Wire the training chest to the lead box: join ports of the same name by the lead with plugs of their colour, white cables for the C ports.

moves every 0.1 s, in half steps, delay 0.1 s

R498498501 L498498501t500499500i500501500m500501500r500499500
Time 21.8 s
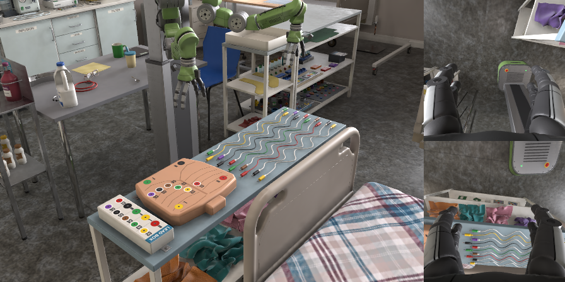C528 R472670658500600500557500582126t518426647i518574647m482574647r482426647e454635728 L601670783500600500443500418126t518574647i518426647m482426647r482574647e531627808

R507498502499496498500t500506500i500494500m500494500r500506500 L498498501500512500500t500494500i500506500m500506500r500494500
R515496503499488496500t500512500i500489500m500489500r500511500 L498500501500534500500t500488500i500512500m500512500r500488500
R522494503501482494500t500511500i500489500m500489500r500511500 L498500501500560500500t500489500i500511500m500511500r500489500
R525492503501482494500t500509499i500490499m500490499r500510499 L498498501500582500500t500491500i500511500m500511500r500489500
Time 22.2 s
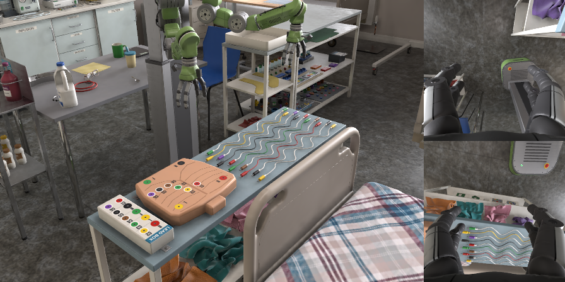C528 R475670658502600500550499587110t518437647i518563647m482563647r482437647e454635727 L601670783500600500424500435110t518563647i518437647m482437647r482563647e531628808

R525492503500482493500t500506500i500489500m500489500r500511500e502490499 L498498501500596500500t500494500i500511500m500511500r500489500
R525492503500482493500t500505500i500489500m500489500r500511500 L498500501500600500500t500495500i500511500m500511500r500489500
R525492503500482493500t500505500i500488500m500488500r500512500 L500500503500598500500t500495500i500511500m500511500r500489500e502506499
R525492503500482493500t500507500i500489500m500489500r500511500 L500500503500598500500t500493500i500511500m500511500r500489500e500496500
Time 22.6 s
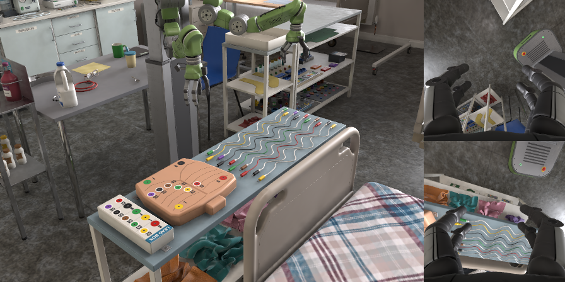C528 R481668659506600501539497592092t518444647i518552647m482552647r482448647e455634727 L601670782500600500400500494092t518556647i518449647m482449647r482551647e532630808

R525494503500482493500t500508500i500489500m500489500r500511500 L498498501500598500500t500492500i500511500m500511500r500489500
R525494503500482493500t500508500i500488500m500488500r500512500e502502496 L498498501500598500500t500492500i500511500m500511500r500489500e500498500
R527492502500480493500t500509500i500488500m500488500r500512500 L498500501500600500500t500491500i500512500m500512500r500488500
R527492502501480494500t500509500i500488500m500488500r500512500 L497500502500600500500t500491500i500512500m500512500r500488500
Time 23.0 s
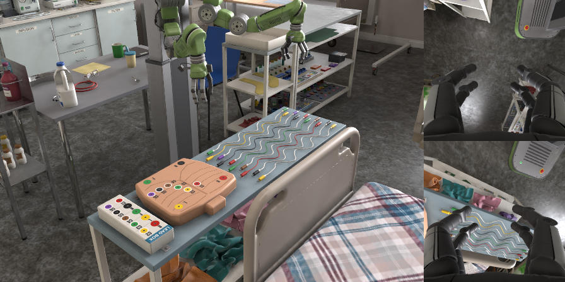C528 R487667659511599502525496597068t518453647i518538647m482538647r482462647e455633726 L601670783501600500423500564069t518546647i518462647m482462647r482538647e532630808

R525494503501482494500t500509500i500488500m500488500r500512500 L498500501500598500500t500492500i500512500m500512500r500488500
R525494503500482493500t500511500i500488500m500488500r500512500 L500498500500598500500t500489500i500513500m500513500r500487500
R527492502500482493500t500512500i500487500m500487500r500513500 L498498501500600500500t500488500i500513500m500513500r500487500
R527492502500482493500t500512500i500494500m500494500r500506500 L498498501500600500500t500488500i500506500m500506500r500494500
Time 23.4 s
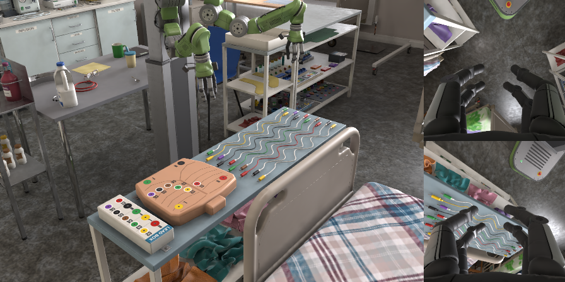C528 R493666659515599504511495599041t518466647i518524647m482524647r482476647e457632724 L601670782500600500488500599041t518534647i518477647m482477647r482523647e532633808

R524492502500482493500t500512500i500494500m500494500r500506500 L498498501500598500500t500487500i500506500m500506500r500494500
R525494503500482493500t500512500 L498500501500598500500t500490499i500502499m500502499r500498499
R527494502498482494500t500511496i500481493m500481493r500519493 L498500501502598499500t500488496i500520493m500520493r500480493
R527492502498482494500t500502500i500499500m500499500r500501500 L498500501502598499500t500497500i500502500m500502500r500498500
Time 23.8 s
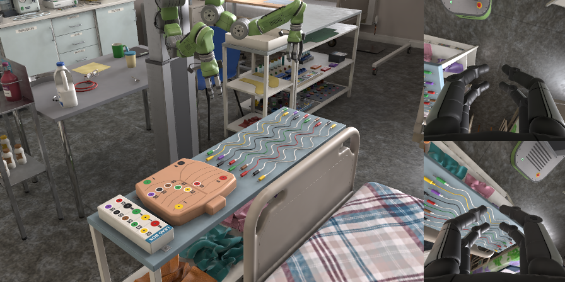C528 R500664660520598506494495600013t518484646i518513646m482513646r482487646e458632721 L601670782500600500567500574014t518517646i518487645m482487645r482513645e534636808

R527492502500482493500t500505499i500494498m500494498r500506498 L498494501497582500500t500495499i500507498m500507498r500493498
R527492502500482493500t500499502i500508503m500508503r500492503 L498486501490552497500t500484493i500518490m500518490r500482490
R525492503501482494500t500500501 L500484500485534497500t500500501i500494502m500494502r500506502
R527492502500482493500 L500484500483528498500
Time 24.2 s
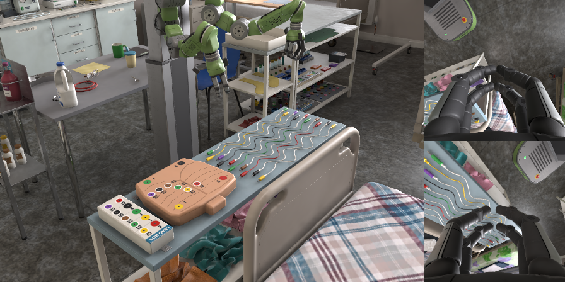C528 R506663660522597508482496598010t518485646i518512646m482512646r482488646e460631719 L601669782501600495592501539000t518509643i518497642m482494643r482506643e533636808

R527492502500482493500 L503482500486528498500m500491503
R528494504500482493500 L502482499485528497500t500503501
R528492504500482493500 L502484499483528498500i500498500
R527492502500482493500 L502484499485528497500
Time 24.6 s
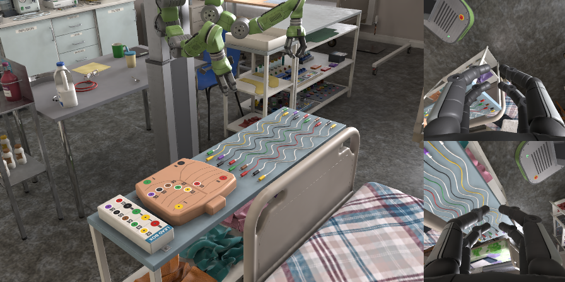C528 R513662660526596512468497595015t518485647i518515647m482516647r482484647e462630716 L602665781501599483598503518014t518515647i518485647m482485646r482515647e534636810

R527492502500482493500 L503482498485528497500
R527494502500482493500 L503484498486528498500
R527492502501482494500 L502484496486528498500
R527492502499482496500 L502482496483528498500
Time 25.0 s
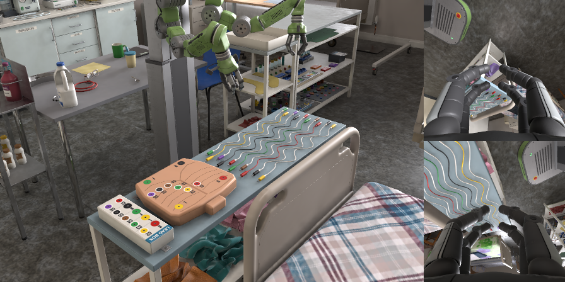C528 R519661661528595516455499589015t518485647i518515647m482516647r482484647e465629713 L603662780497596472600502496015t518516647i518484646m482485646r482515647e535634811

R520494503499488496500 L502486499488520497500
L498494501494508499500
hold
hold
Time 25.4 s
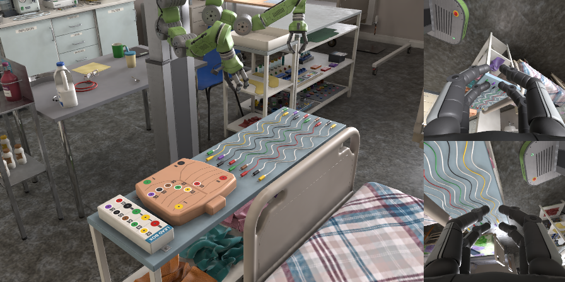C528 R523660661529594518449500586015t518485647i518515647m482516647r482484647e467628711 L603660779494594466599500484015t518516647i518484646m482485646r482515647e537632812

hold
hold
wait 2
R496498501
L497498502
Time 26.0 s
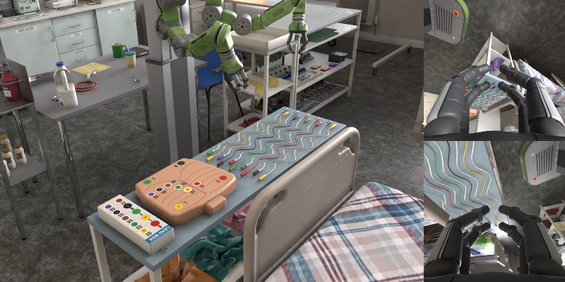C528 R522660661529594518449500586015t518485647i518515647m482516647r482484647e467628711 L603660779495594466599500484015t518516647i518484646m482485646r482515647e537632812

hold
hold
B501499500
B505494498
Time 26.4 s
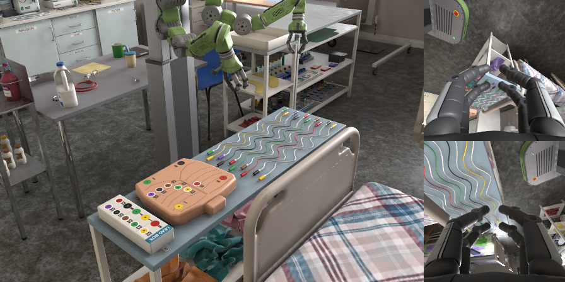C528 R522660661529594518449500586015t518485647i518515647m482516647r482484647e467628711 L603660780495594466599500484015t518516647i518484646m482485646r482515647e536631812

B512486494
R499502496 B519477490
B526468486
B532460484
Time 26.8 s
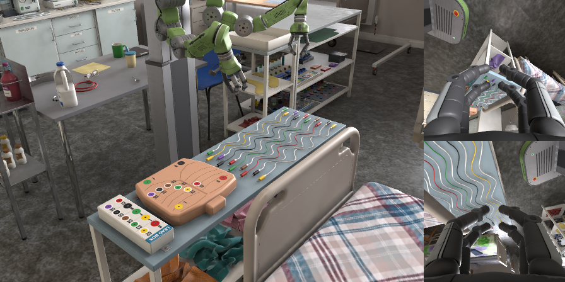C528 R520659652530594516451500587015t518485647i518516647m482516647r482484647e466628704 L604660768494594465598500482015t518516647i518484646m482485646r482515647e538632804

B537455482
B539452480
B540451479
B539452480
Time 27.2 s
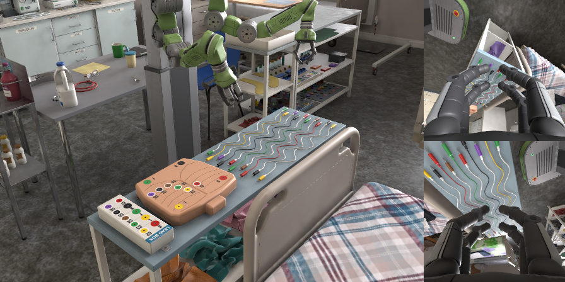C528 R514660620530594515456500590015t518485647i518516647m482516647r482484647e463628679 L604660732492594467597500476015t518516647i518484646m482485646r482515647e540631775

B537455482
B533460483
B528466486
B522473489
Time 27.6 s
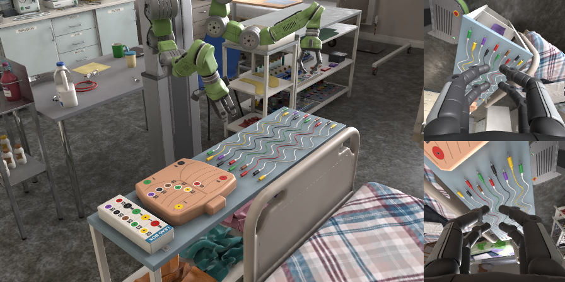C528 R506660590531594514461499592015t518485647i518516647m482516647r482484647e458628649 L602660697490594468596500470015t518516647i518484646m482485646r482515647e541631740

B515482492
B507492496
hold
hold
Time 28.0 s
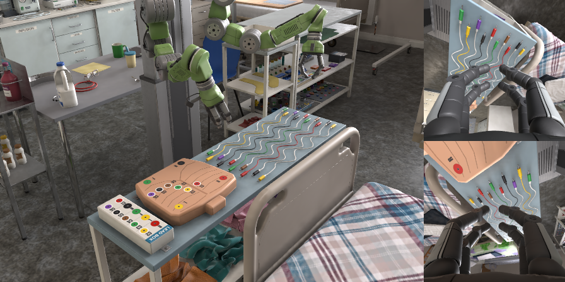C528 R503660583532594513463499593015t518485647i518516647m482516647r482484647e456628643 L601660688490594468595500469015t518516647i518484646m482485646r482515647e541631732

hold
hold
hold
hold
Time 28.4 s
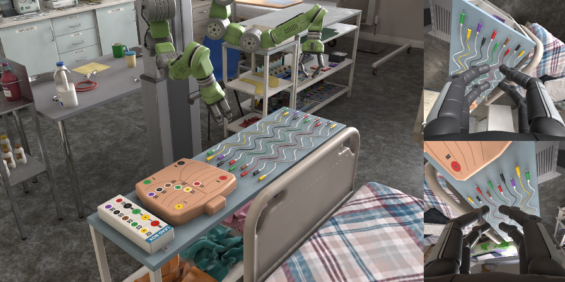C528 R504659585532594513463500593015t518485647i518516647m482516647r482484647e456628643 L602660690489594467595500469015t518516647i518484646m482485646r482515647e541631732

hold
hold
hold
hold
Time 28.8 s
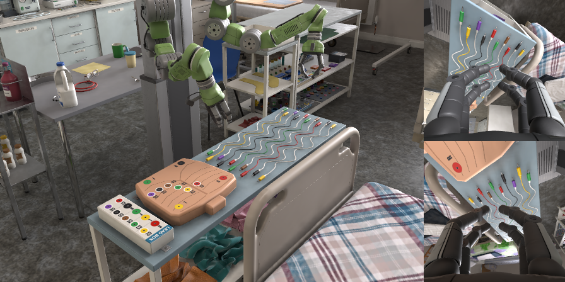C528 R504660584532594513463500593015t518485647i518516647m482516647r482484647e456628643 L602660689489594467595500469015t518516647i518484646m482485646r482515647e541631732

R498506501e502508499 L498506501e502508499
R500522500e502522499 L499520498e502522499
R500536500e502536499 L499536498e502536499
R498542501e502544499 L498542501e502544499
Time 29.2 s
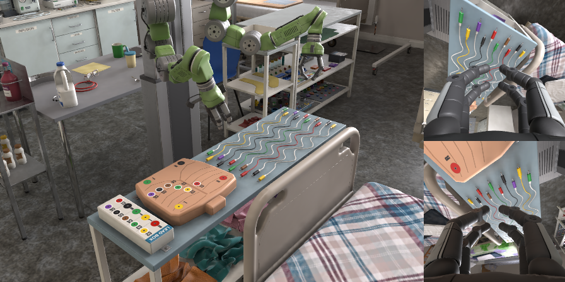C528 R504664585532594513463500593015t518485647i518516647m482516647r482484647e456633643 L602664689489594467595500469015t518516647i518484646m482485646r482515647e541636732

R498540501e502542499 L498540501e502544499
R498530501e500532497 L500530503e502532499
R498514501 L500514503
hold
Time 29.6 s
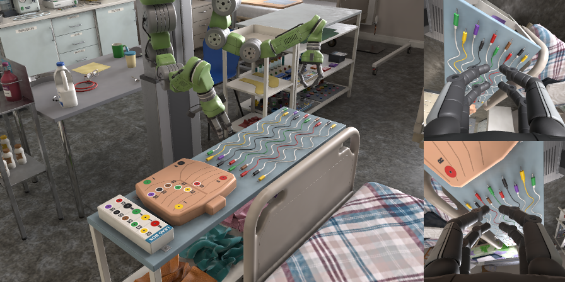C528 R504671584532594513463500593015t518485647i518516647m482516647r482484647e456640643 L602671689489594467595500469015t518516647i518484646m482485646r482515647e541643732

hold
hold
hold
B501503500
B503514500
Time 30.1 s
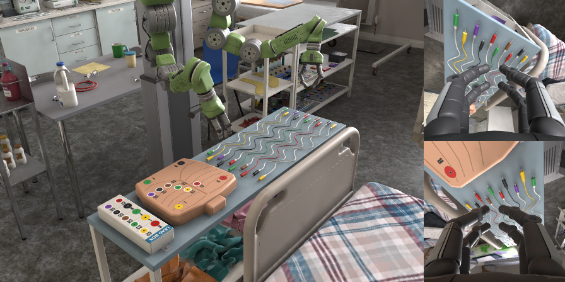C528 R504671584532594513463500593015t518485647i518516647m482516647r482484647e457640643 L602671689489594467595500469015t518516647i518484646m482485646r482515647e541643732

L500500503 B506528501
B508537501
B508537501
B505528501
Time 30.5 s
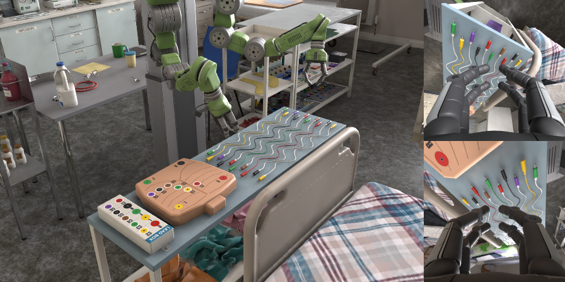C528 R512671590532594513463500593015t518485647i518516647m482516647r482484647e465640649 L610671695490594468595500469015t518516647i518484646m482485646r482515647e550643738

B502513500
hold
hold
R488502494
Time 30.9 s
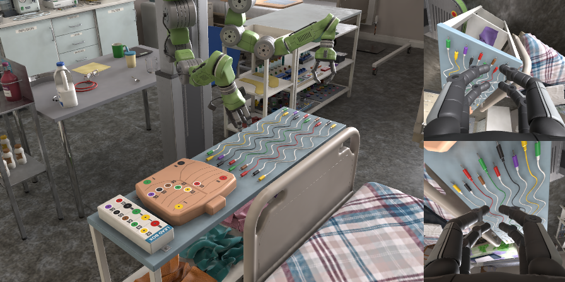C528 R521671596531594513463500593015t518485647i518516647m482516647r482484647e472640653 L618672702489594467595500469015t518516647i518484646m482485646r482515647e556643743

hold
hold
hold
hold
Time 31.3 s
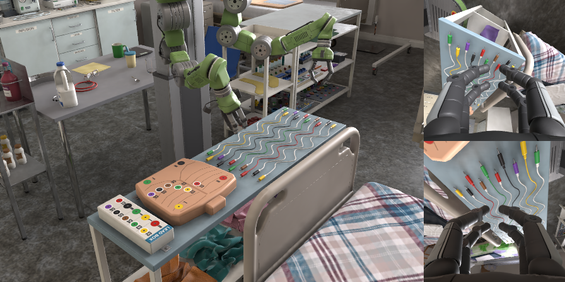C528 R518671594532594513463500593015t518485647i518516647m482516647r482484647e471640653 L616671700490594467595500469015t518516647i518484646m482485646r482515647e556643742

hold
hold
L486508488517504489500t500503500i500497500m500497500r500503500
L480522477537510479500t500508500i500492500m500491500r500508500
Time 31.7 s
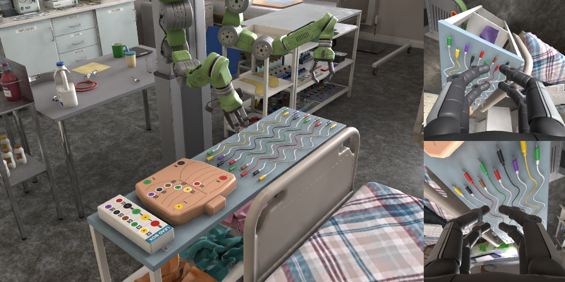C528 R519671595532594513463500593015t518485647i518516647m482516647r482484647e471640653 L617671700489594467595500469015t518516647i518484646m482485646r482515647e556643743

L474532469549514472500t500511500i500489500m500489500r500511500e471512465
L471534465556514468500t500508500e464510462
L467536460558514464500e465512461
L465538461561516464500e467512460
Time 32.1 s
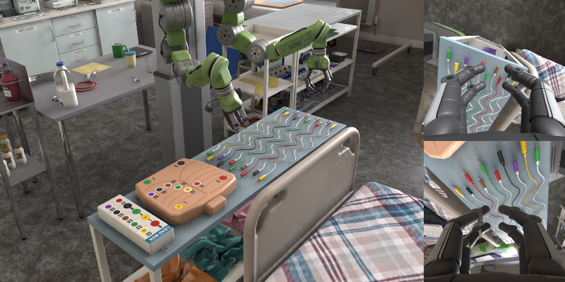C528 R519671595531594513463500593015t518485647i518516647m482516647r482484647e471640653 L612678695507600501591494460035t518526647i518475647m482475646r482525647e550645736

L465540461561516464500e473510455
L465542461558516464500e477506450
L465544461558516464500e479506443
L464546459558516464500e483508435
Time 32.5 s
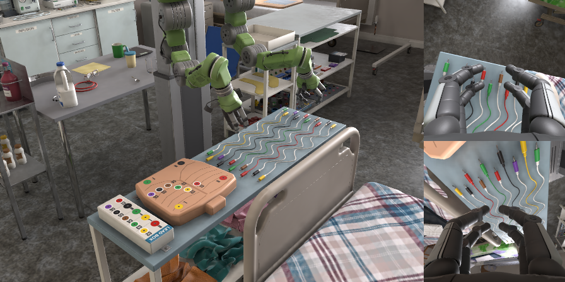C528 R519671595532594513463500593015t518485647i518516647m482516647r482484647e471640653 L604688685539580545582492443038t518527647i518473647m482473646r482527647e542648723

L465544461555514466500
L469540466548512471500
L473534475540512477500
L481526485529510483500
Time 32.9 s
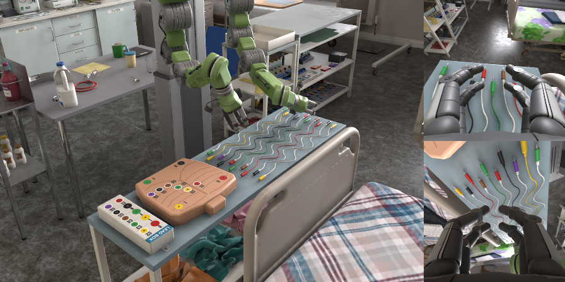C528 R519671595532594513463500593015t518485647i518516647m482516647r482484647e471640653 L597696677561544566574498433038t518527647i518473647m482473646r482527647e540648706

L491512494514504492500
hold
L498500504
hold
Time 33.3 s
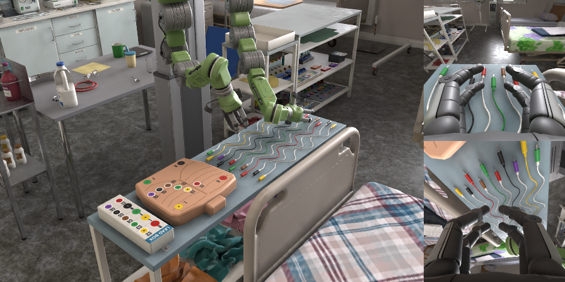C528 R519671595532594513463500593015t518485647i518516647m482516647r482484647e471640653 L596698676565534568572500431038t518527647i518473647m482473646r482527647e539647703

L500500503t500497500i500503500m500502500r500496500
L504502505t500491500i500508500m500508500r500494500
L505504506t500495500i500510500m500510500
L504506509t500495500i500505500m500505500r500494500
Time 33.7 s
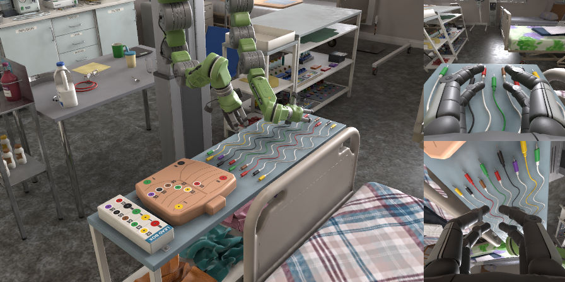C528 R519671595532594513463500593015t518485647i518516647m482516647r482484647e471640653 L596699676565534568572500431028t518521647i518478647m482478647r482523647e539648703

L504506509t500498500r500497500
L504504509t500489496i500513495m500513495r500485494
L504504509t500498500i500502500m500502500r500497500
L504506509t500493497i500511496m500511496r500489496
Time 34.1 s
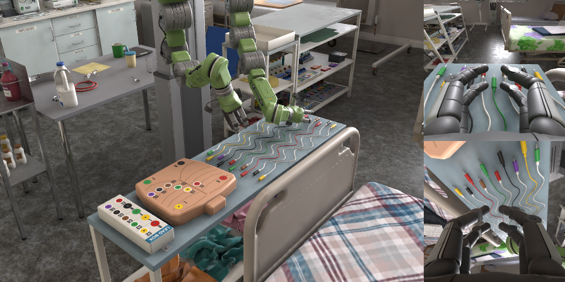C528 R519671595532594513463500593015t518485647i518516647m482516647r482484647e471640653 L597700677565534568572500431017t518516646i518484646m482484646r482516646e540648704

L506506508t500486494i500520491m500520491r500480491
L506504508t500503502i500496502m500496502r500504502
L503504508t500508504
L503506508499498498500
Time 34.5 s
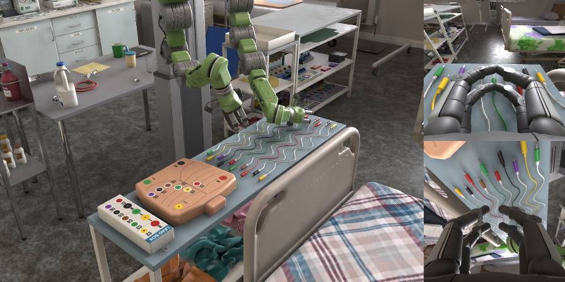C528 R519671595532594513463500593015t518485647i518516647m482516647r482484647e471640653 L598702678565534568572500431003t518511645i518492644m482491644r482509644e540649705

L504506509
L504506509r500502500
L503506508
L502506506
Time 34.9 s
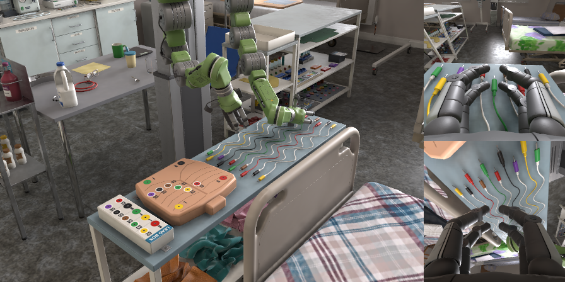C528 R519671595532594513463500593015t518485647i518516647m482516647r482484647e471640653 L599703680564534569573499432016t518516647i518484647m482484647r482516647e541650705

L501504504
L500504503
L500506503
L500506503
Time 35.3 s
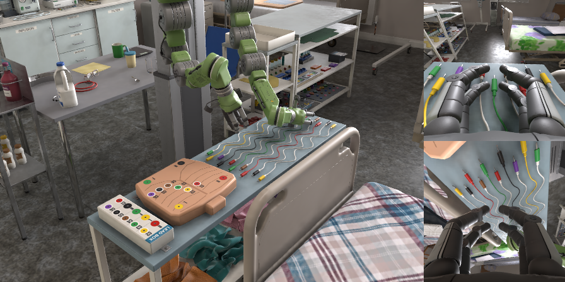C528 R519671595532594513463500593015t518485647i518516647m482516647r482484647e471640653 L600705680564534569573499432016t518516647i518484647m482484647r482516647e541650705

L501504502498500501500
L501506502
L500508503
L500500503
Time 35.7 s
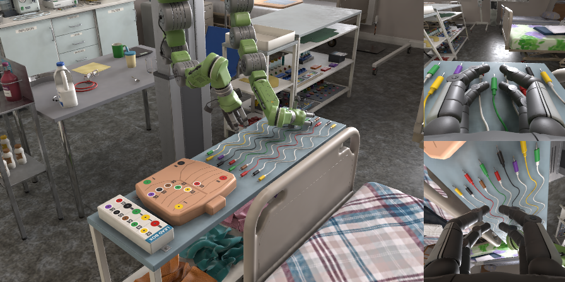C528 R518671595532594513463500593015t518485647i518516647m482516647r482484647e471640653 L600705680564534568573500432016t518516647i518484647m482483647r482516646e541650704

hold
hold
hold
hold
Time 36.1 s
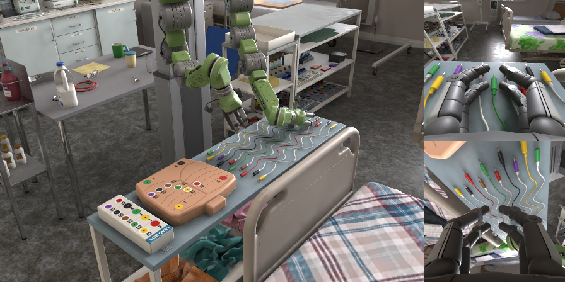C528 R519671595532594513463500593015t518485647i518516647m482516647r482484647e471640653 L600705680564534568573500432016t518516647i518484647m482483647r482516646e541650704

hold
hold
hold
hold
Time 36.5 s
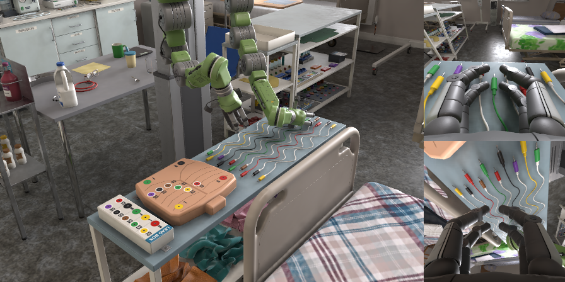C528 R519671595532594513463500593015t518485647i518516647m482516647r482484647e471640653 L600705680564534568573500432016t518516647i518484647m482483647r482516646e541650704

L500496503
L500494503500498500500
L497496500
L494500499
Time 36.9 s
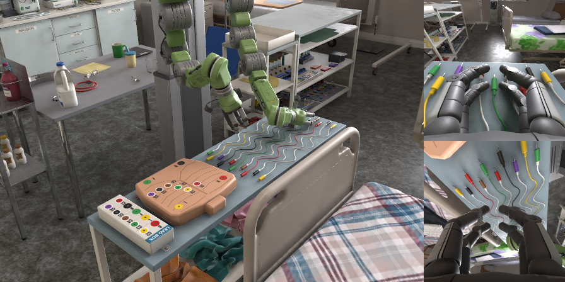C528 R519671595532594513463500593015t518485647i518516647m482516647r482484647e471640653 L600705680564534569573500432016t518516647i518484647m482483647r482516646e541650704

L496502501
L497504502
L500504503
hold
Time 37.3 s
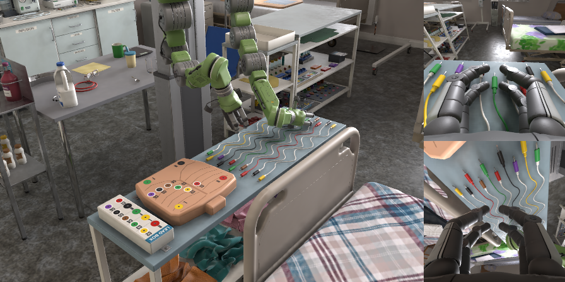C528 R519671595532594513463500593015t518485647i518516647m482516647r482484647e471640653 L599705679564534569574500432016t518516647i518484647m482484647r482516646e541650703

L500502503
hold
Lt500503500i500496500m500499500r500498500
Lm500516495r500478490
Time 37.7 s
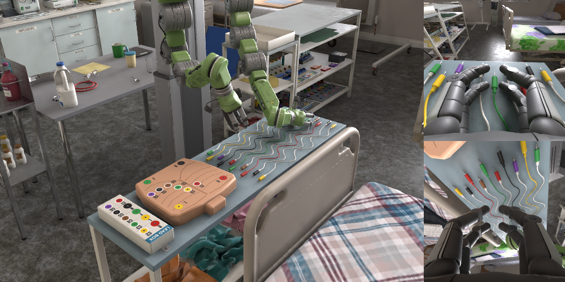C528 R519671595532594513463500593015t518485647i518516647m482516647r482484647e471640653 L599705679564534569574500432016t518516647i518484647m482483647r482516646e541649703

Lm500521491
Li500499500
Lr500487494
Lm499518492
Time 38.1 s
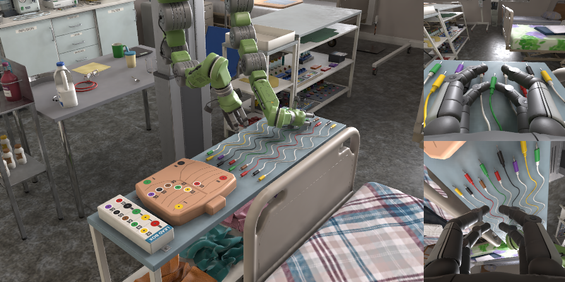C528 R519671595532594513463500593015t518485647i518516647m482516647r482484647e471640653 L599705679564534569574500432023t518519647i518480647m482486646r482508643e541649703

Lm499518492
Lm499518492
Lm499518492
Lm499518492
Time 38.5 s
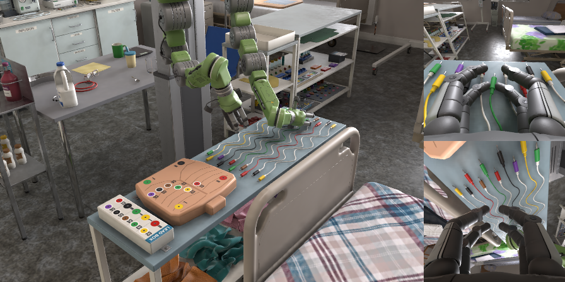C528 R519671595532594513463500593015t518485647i518516647m482516647r482484647e471640653 L599705679564534569574500432023t518519647i518480647m482486646r482508643e541649703

hold
hold
R507506510493498510500t500497500i500503500m500503500r500497500 L500480503497500502500
R514512515484494522500t500491500i500508500m500508500r500492500e513490517 L500458503491498504500e497502512
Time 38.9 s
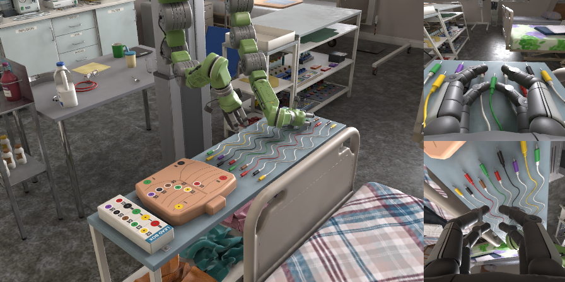C528 R519672595531594513463500593015t518484647i518516647m482516647r482484647e472640654 L599705679564535569574500432023t518519647i518480647m482486646r482509644e541649704

R517514519479492529500t500489500i500511500m500511500r500489500 L502446506478494511500
R520516523477492533500 L503444510465492519500
R521518524477492533500 L503446510458490524500
R521518521477492533500 L503446508457488526500
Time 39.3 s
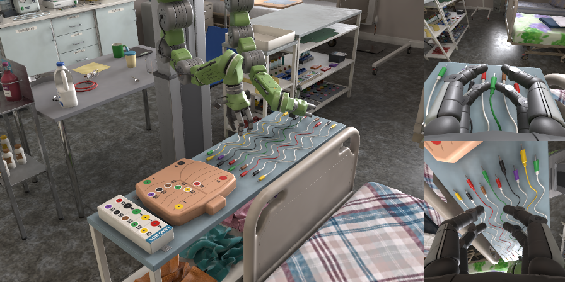C528 R522675598511599501457504590035t518474647i518525647m482525647r482475647e475639658 L599696680557551564576496435023t518519647i518480647m482486646r482509644e540649712

R521520521478492534500 L502450506457488526500
R521520521477492533500 L502450506457488526500
R523522523475492534500 L502450509455488527500
R523524523475492534500 L502452509455488527500
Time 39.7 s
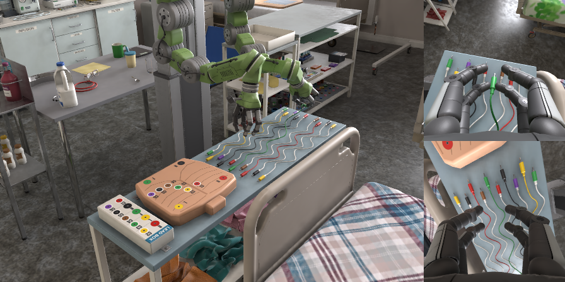C528 R526680601486598484450507587038t518473647i518527647m482527647r482473647e480639662 L599685681540580546582491444023t518519647i518480647m482486646r482509644e542644722

R523522523477492533500 L502454509457488526500
R523522523477492533500 L502456509457488526500
R523524523477492533500 L508462517458488527500
R521526524479492531500 L518468527459490526500e513492533
